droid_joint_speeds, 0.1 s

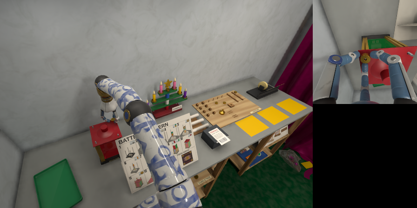R joints 3 66 25 40 -23 78 -131, 698 59 203, 0 0 -100, -81 58 0, 30, tips 0 -23 147, 20 12 146, -20 11 147. Torso joints 580. Base. Camera 16 113 857, 68 -34 -65, -45 -89 0

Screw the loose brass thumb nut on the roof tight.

[-0.01, 0.06, 0.06, -0.09, -0.07, 0.06, -0.48, 0.84, 0.000, 0.030, 0.000, -0.018, -0.008, 0.011, 0.024, -0.015, 0.000, 0.001, 0.000, 0.000, 0.00]
